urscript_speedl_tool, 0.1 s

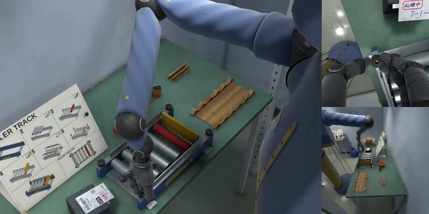R -54 1366 901, 0 100 1, -48 -1 88, 18, tips 0 -21 176, 15 20 178, -15 20 178. Base. Camera 1460, 0 72 70, 100 -1 0

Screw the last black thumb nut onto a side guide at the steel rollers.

speedl(in_tool([0.004, -0.003, -0.004, -0.03, 0.07, 1.66]), a=5)
rq_move(249)
set_thumb([0.000, 0.000, 0.000])
set_index([0.000, 0.000, 0.000])
set_middle([0.000, 0.000, 0.000])
set_base([0.000, 0.000, 0.00])
